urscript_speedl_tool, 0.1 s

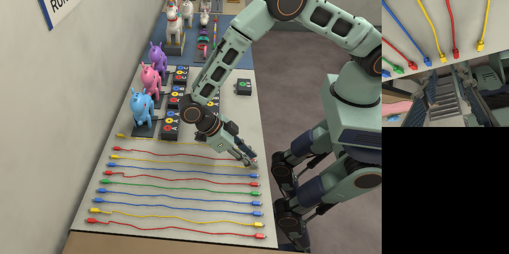R 199 696 566, 70 71 -6, 9 0 100, 34. Base. Camera 749, 0 70 72, 100 -1 0

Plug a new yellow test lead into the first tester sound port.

speedl(in_tool([0.051, -0.003, 0.052, 0.06, -0.01, 0.06]), a=5)
rq_move(204)
set_base([0.000, 0.000, 0.00])
